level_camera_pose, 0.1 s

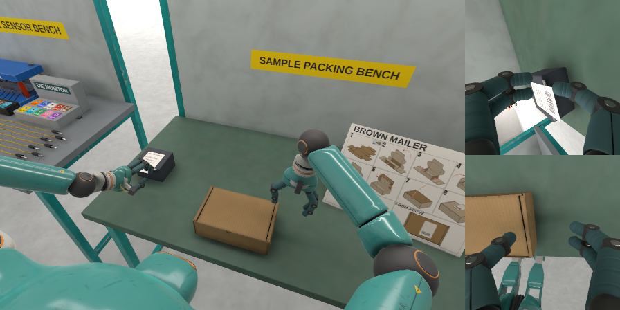R 165 605 476, -9 100 3, 94 9 -31, 76, tips 0 -47 146, 12 46 147, -12 46 147. L -312 647 646, 51 52 68, -43 84 -32, 24, tips 0 21 130, 12 -20 130, -12 -20 131. Base. Camera 752, -1 65 76, 100 1 0
R541651369491600503594509469076t500500500i500500500m500500500 L422662412551552568457584468024t500500500i500500500m500500500 B500500500

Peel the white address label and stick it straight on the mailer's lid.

R541651369491600503595509469076 L416662413543550575468586462024
